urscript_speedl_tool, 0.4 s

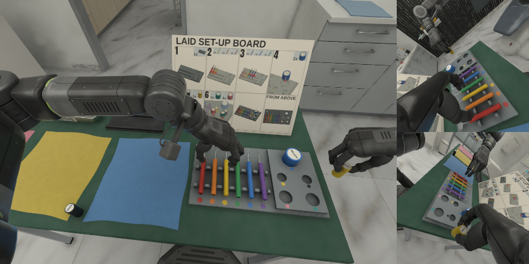R 367 419 218, 0 100 -1, -95 0 30, 17, tips 15 29 124, 23 60 125, 6 61 125, -10 43 56, -22 42 51. L 45 411 236, 0 100 0, -100 0 6, 58, tips 14 -10 125, 24 -83 125, 6 -83 125, -10 -40 66, -21 -39 60. Base. Head 6 49. Camera 516, 0 78 62, 100 1 0

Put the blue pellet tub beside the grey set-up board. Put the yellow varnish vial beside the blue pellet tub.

speedl(in_tool([0.020, 0.079, 0.005, 0.00, 0.00, -0.02]), a=5) # right
rq_move(250) # right
set_thumb([0.000, 0.000, 0.000]) # right
set_index([0.000, 0.000, 0.000]) # right
set_middle([0.000, 0.000, 0.000]) # right
set_ring([0.000, 0.000, 0.000]) # right
set_little([0.000, 0.000, 0.000]) # right
speedl(in_tool([0.067, 0.205, -0.001, -0.01, 0.00, 0.14]), a=5) # left
rq_move(100) # left
set_thumb([0.000, 0.000, 0.000]) # left
set_index([0.000, 0.000, 0.000]) # left
set_middle([0.000, 0.000, 0.000]) # left
set_ring([0.000, 0.000, 0.000]) # left
set_little([0.000, 0.000, 0.000]) # left
set_base([0.000, 0.000, 0.000])
set_head([0.00, 0.00])
